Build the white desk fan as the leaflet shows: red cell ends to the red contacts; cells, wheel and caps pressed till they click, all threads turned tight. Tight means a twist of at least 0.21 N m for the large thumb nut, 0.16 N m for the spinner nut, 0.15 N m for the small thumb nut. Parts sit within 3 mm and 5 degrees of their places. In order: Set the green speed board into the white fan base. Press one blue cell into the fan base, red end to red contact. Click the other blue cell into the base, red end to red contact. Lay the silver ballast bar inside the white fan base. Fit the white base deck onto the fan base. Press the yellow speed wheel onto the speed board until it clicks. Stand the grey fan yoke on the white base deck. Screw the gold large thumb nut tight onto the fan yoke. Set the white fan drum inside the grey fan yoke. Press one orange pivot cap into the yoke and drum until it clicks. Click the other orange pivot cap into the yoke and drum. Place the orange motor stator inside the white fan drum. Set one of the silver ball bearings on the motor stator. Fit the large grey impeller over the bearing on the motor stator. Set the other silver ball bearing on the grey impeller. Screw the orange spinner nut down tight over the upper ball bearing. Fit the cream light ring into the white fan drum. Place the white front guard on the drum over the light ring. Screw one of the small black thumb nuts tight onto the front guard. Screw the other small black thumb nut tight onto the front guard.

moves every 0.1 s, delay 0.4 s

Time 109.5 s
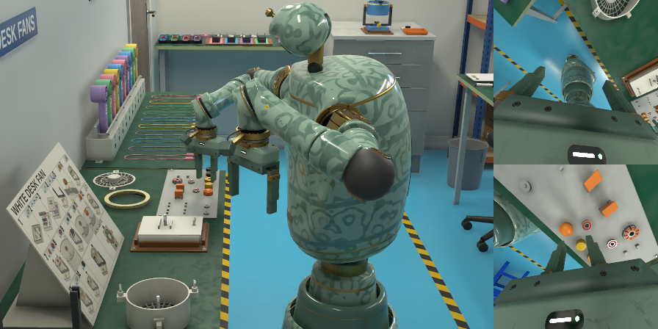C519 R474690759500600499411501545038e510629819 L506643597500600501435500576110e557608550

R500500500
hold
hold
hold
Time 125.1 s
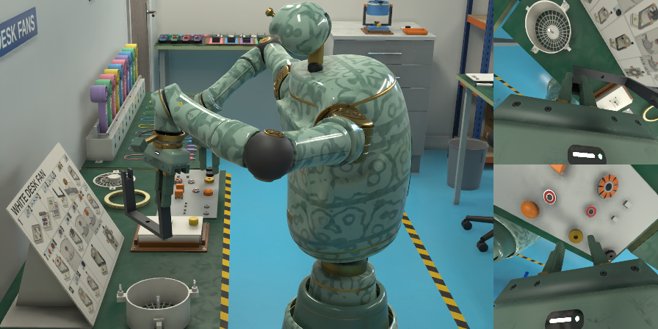C519 R475691775501600499427501569044e521605823 L458650610490599491438501578014e512605565

L494503548500519502500
L494505547500518502500
L494511543500516502500
L494518536500514502500e484521526
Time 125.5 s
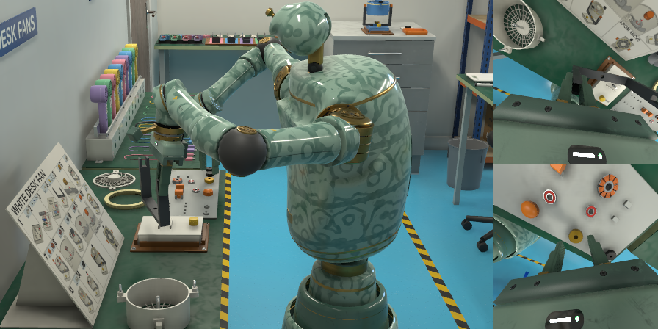C519 R475691775501600499427501569044e521605823 L454651633487599494464500593014e500607576

L497522522500508501500
L499520508500503501500
L500511500
hold
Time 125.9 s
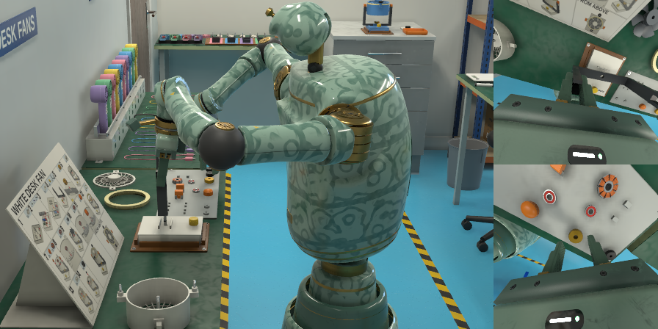C519 R475691775501600499427501569044e521605823 L451654653483599497490501599014e490609589

hold
hold
hold
hold
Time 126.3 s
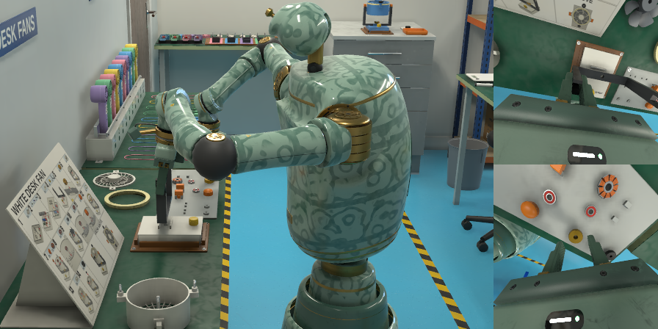C519 R475691775501600499427501569044e521605823 L450662659482598498497501600014e488616594

hold
L500503499
L500507499501501500500
L500509499
L500507499
L501506499
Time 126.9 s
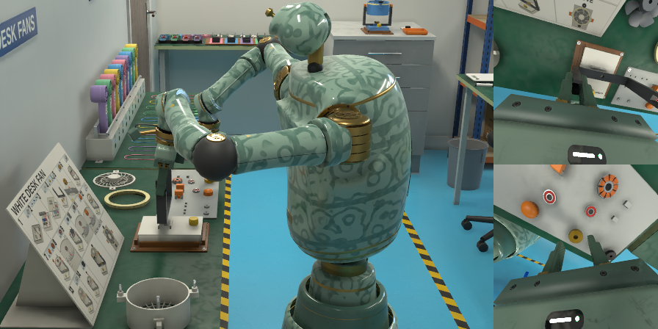C519 R475691775501600499427501569044e521605823 L450662659482598498497501600014e488616593

L501505500
hold
hold
hold
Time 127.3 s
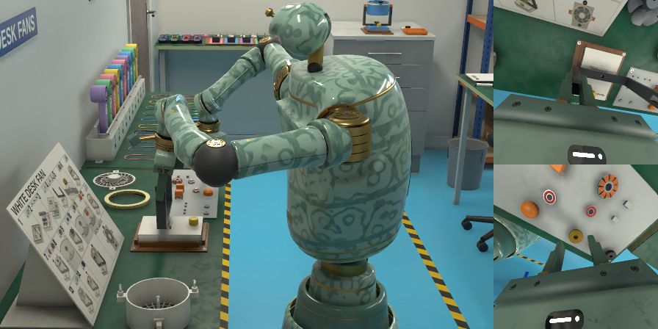C519 R475691775501600499427501569044e521605823 L450666658482598499498501600014e488619593

L501505500
L500509500
L500511500
L500510500
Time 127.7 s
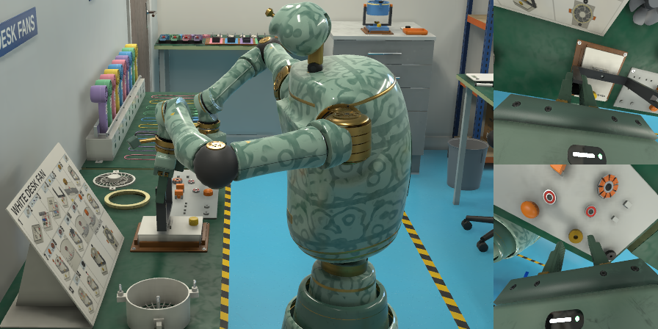C519 R475691775501600499427501569044e521605823 L450667658482598499498501600014e488620593

L501508500
L501505500
hold
hold
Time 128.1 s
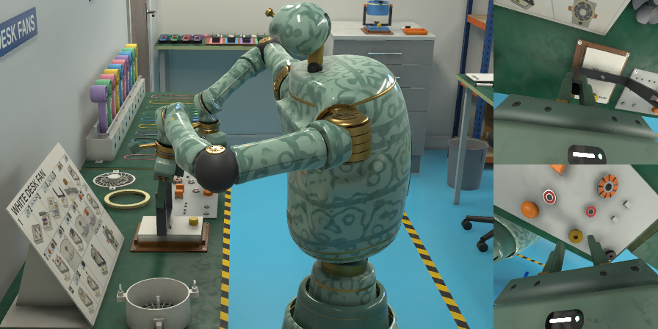C519 R475691775501600499427501569044e521605823 L450671658482598499498501600014e488622593

hold
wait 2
L501502500500500500520
hold
hold
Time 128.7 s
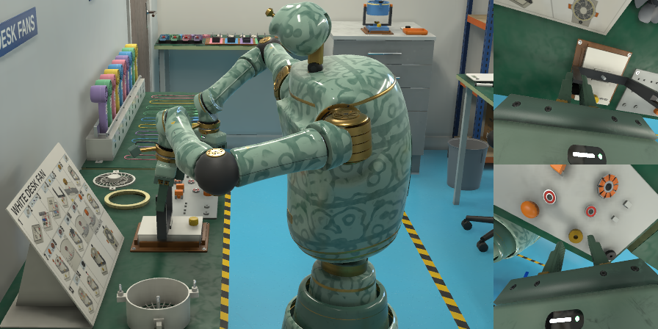C519 R475691775501600499427501569044e521605823 L450672658482598499498501600014e489624593

hold
L500499500
hold
hold
hold
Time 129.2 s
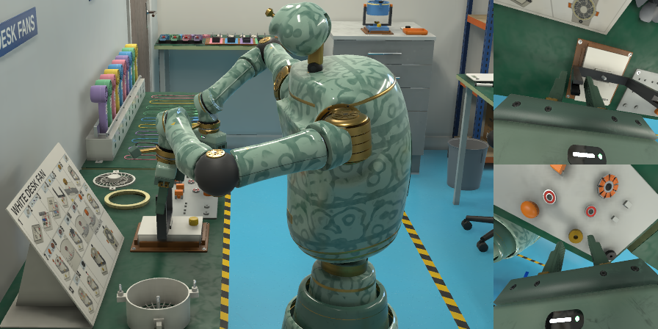C519 R475691775501600499427501569044e521605823 L450673658482598499498501600034e489624593

R501505500 L501492500
R501510500 L501484500e499491501
R501514500 L501473500e499483499
R501515499 L501465497500500499500e499476499
R500514499 L505464487500500498500e504474490
R500510500 L511468475500500497500e511477480
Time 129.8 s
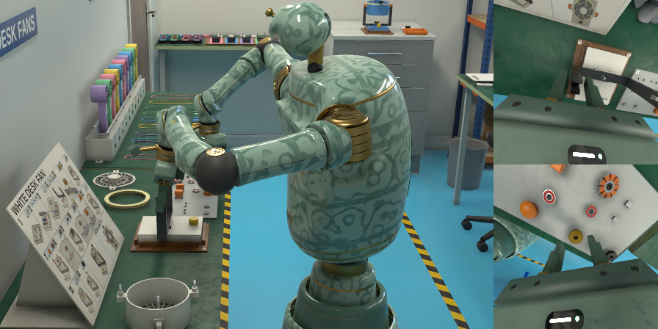C519 R475692775501600499427501569044e520606823 L450672658482598499498501600034e489623593

R501505500 L517476464500500496500e518483471
R501501500501500501460 L519483458500500495500e523489467
R500500500501500500460 L520487455500500495500e527492465
R500500500500500500472 L521487454500499494500e530493465
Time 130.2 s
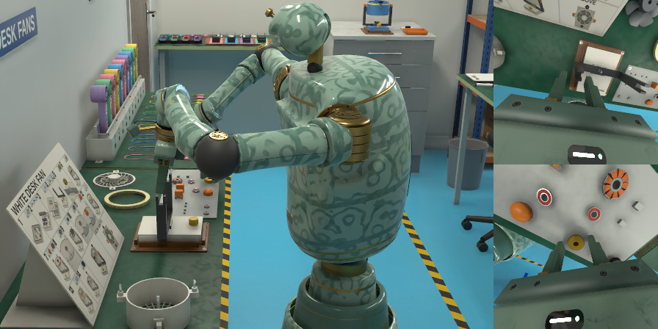C519 R475699775501600499427502569044e519610823 L451657655484599499498500600034e489614591

L521487454500500494500
L520487455500500494500
L519487456499500495500
L518489460499500495500
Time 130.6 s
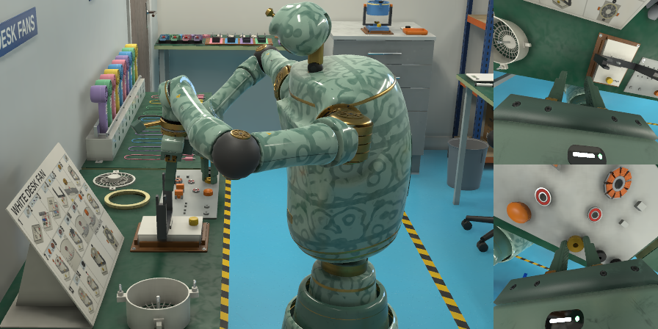C519 R475699775501600499427501569028e519611823 L458651640489599500498500600034e498609577

L514492469500500496500
L509495480500500497500
L505497490
hold
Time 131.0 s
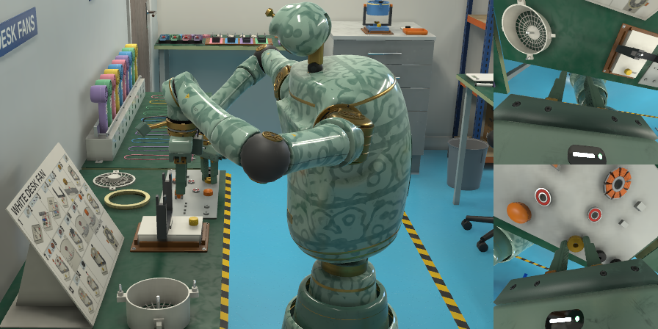C519 R475699775500600499427501569028e519611823 L468644619497600500498500600034e512606565

hold
hold
R501494500
R500487498
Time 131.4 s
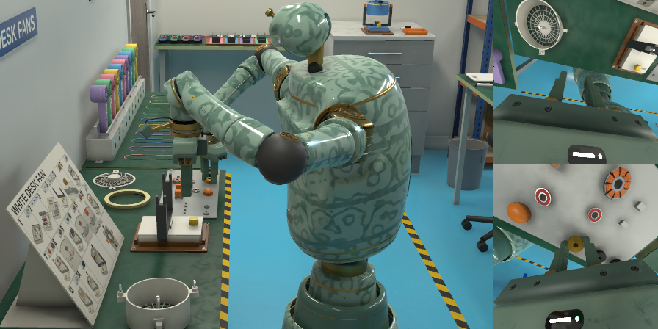C519 R475699775500600499427501569028e519611823 L471642612500600501498499600034e519605560

R498478490500497500500
R495473479500493500500
R491473464500489500500
R489477455500486499500
R487478450500485500500
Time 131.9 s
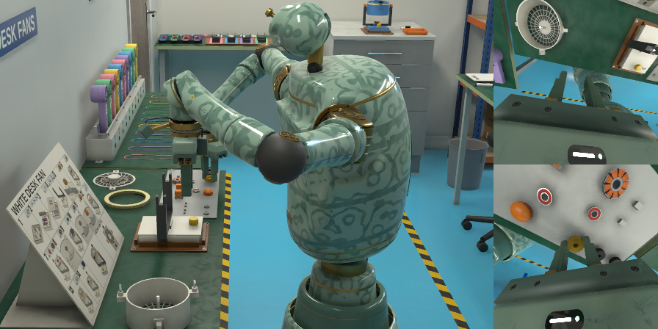C519 R475697775500600499427501569028e519610823 L471642612500600500498500600034e519605560

R486477448500484500500
R487476448500484501500
R487477449500484501500
R487477449500484500500
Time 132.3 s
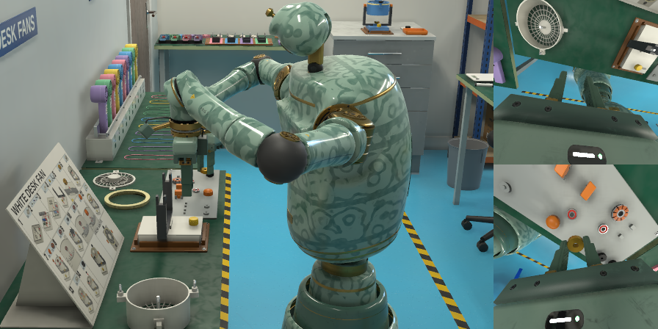C519 R473687764500600499420501560028e513623821 L471642612500600500498500600034e519605560

R488477449499484500500e451490459
R488476449499484500500e455481458
R488476449499484500500e460477457
R488476449499484500500e465477455
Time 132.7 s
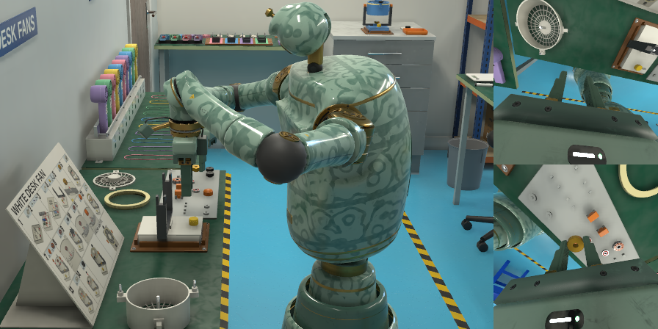C519 R467677741500600500407501538028e492640806 L471642612500600500498500600034e519605560

R488477451499485501500e471476454
R488477450499485501500e476478453
R488477450499485500500e481478452
R489481450499484500500e485481452
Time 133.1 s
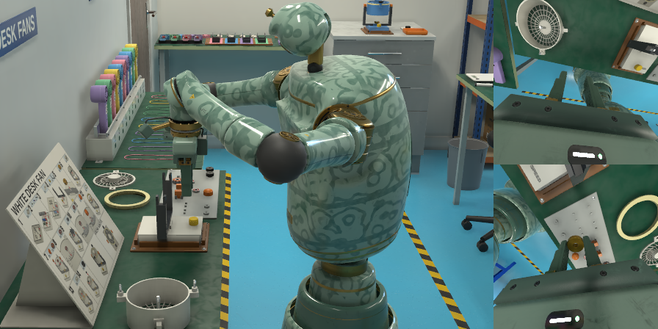C519 R462667719501600500401501515028e472633787 L471642612500600500498500600034e519605560

R489488451499485500500
R490505459499487500500
R492521469499490501500
R496533482498494501500
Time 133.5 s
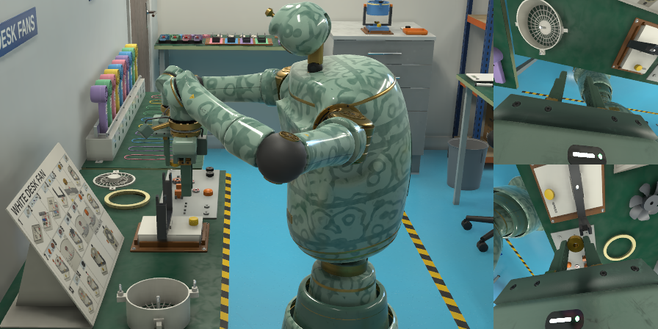C519 R457658698501600500400501493028e461623767 L471642612500600500498500600034e519604560

R498538493
R499540499499500500500
R500538500
R501532500500500500500
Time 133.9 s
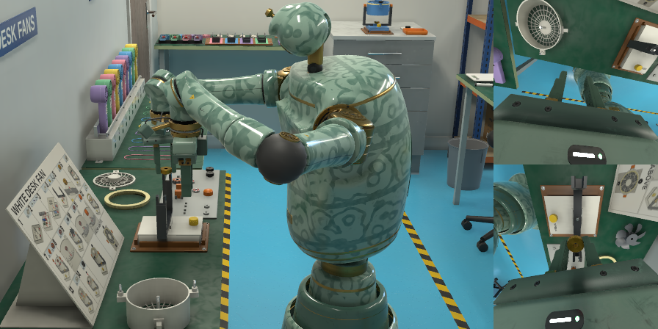C519 R453659681501600501404501473028e459624749 L471643611500600500498500600034e519605560

R501524501
R500512501
R500504501
hold
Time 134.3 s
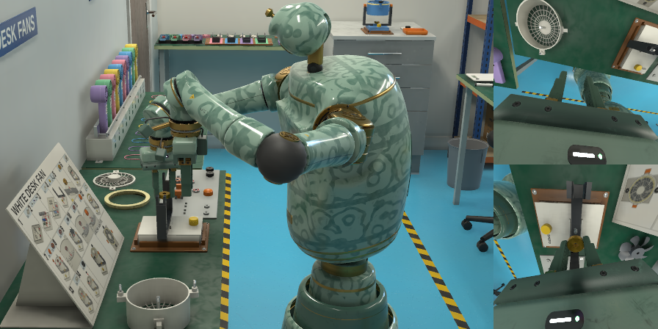C519 R452675678501600499404501472028e462639748 L471643612500600500498500600034e519605560

hold
hold
hold
hold
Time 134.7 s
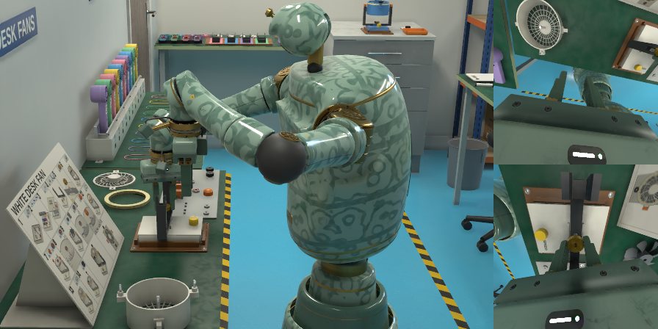C519 R452682679501600499404500471028e464644748 L471642612500600500498500600034e519605560

R500503501
R500507501
R501509501e505511499
R501508500
R501508500
R500508500
R500507500
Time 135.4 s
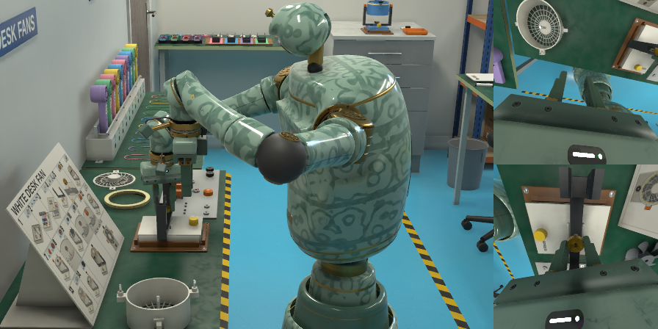C519 R452683679501600499404501471028e464646748 L471643612500600500498500600034e519605560

R500505500
R500502500500500500500
hold
hold
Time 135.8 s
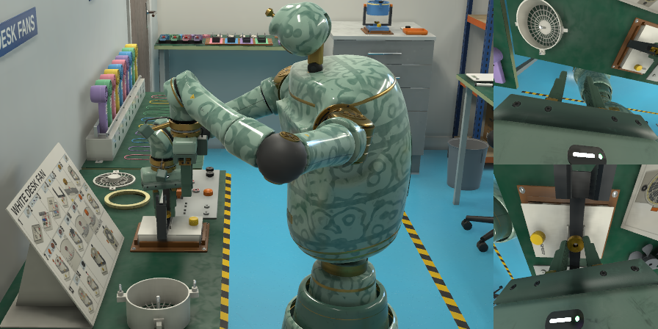C519 R452687679501600499404500472028e466650748 L471643612500600500498500600034e519605560

R500501501500522500500
R500501501500544500500
R500501501500554500500
R500501501500555500500e495489503
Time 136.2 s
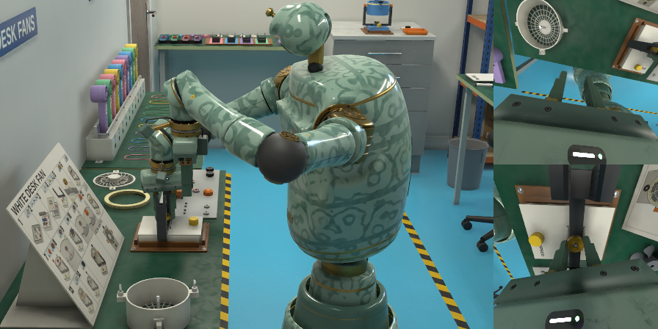C519 R452688679501600499404501472028e466650747 L471642612500600500498500600034e519605560

R500501501501554500500
R500501501501554500500
R500501501500555500500
R499501501500555500500
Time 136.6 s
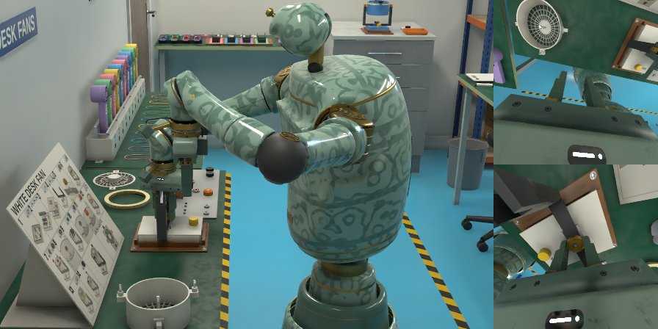C519 R452688679501600499405501531028e465646749 L471642612500600500498500600034e519605560

R499501501501555500500e497490501
R499501501501555500500
R499501501500555500500
R499501501500555500500
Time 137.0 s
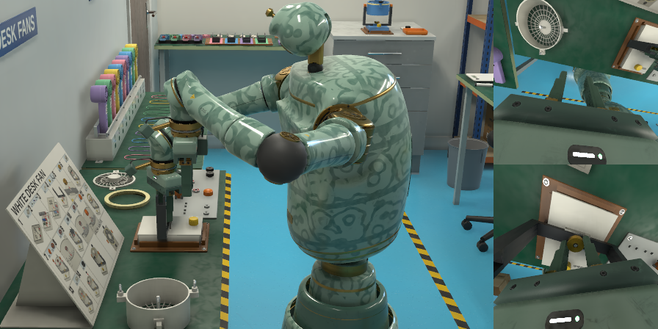C519 R452688679501600499446502584028e463641750 L471642612500600500498500600034e519605560

R499500502501555500500
R499500502501556500500
R499500502501555500500
R499500502501555500500e498489500
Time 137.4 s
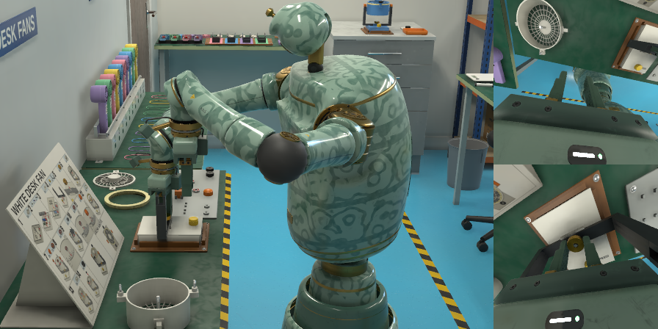C519 R452688678501600498531501595028e461636751 L471642611500600500498500600034e519605560

R499500502501554500500
R499500502501554500500
R499500502501555500500
R500500502501556500500
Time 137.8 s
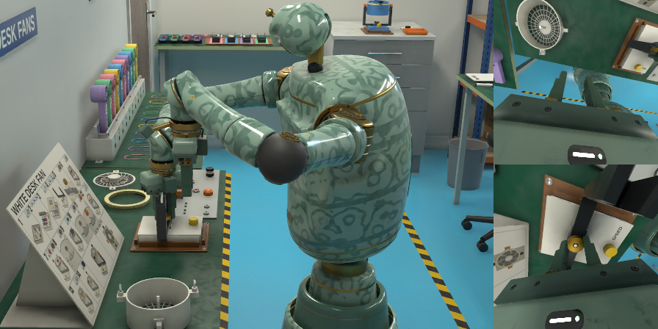C519 R452689678501600499585500553028e460630751 L471643611500600500498500600034e519605560

R500500502500555500500
R500500502500554500500
R500499502501555500500
R500499502500555500500
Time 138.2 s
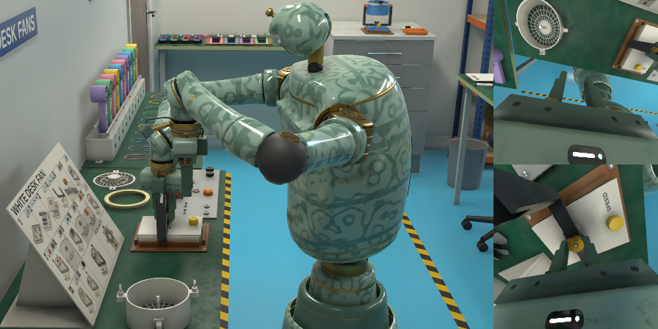C519 R452689678501600499595499468028e459625750 L471643611500600500498500600034e519605560

R500499502500555500500
R500499502500555500500
R500499501500554500500e500489497
R500499501500555500500
